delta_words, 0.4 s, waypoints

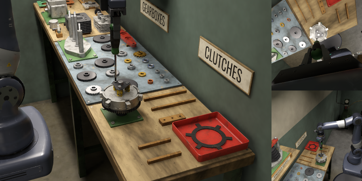R -63 411 1056, -1 100 -1, 23 -1 -97, 32. Base. Camera 715, 0 51 86, 100 0 0

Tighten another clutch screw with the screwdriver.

R left 1 down 1 near 3 cw 55 tipright 1 close 11 B500500500
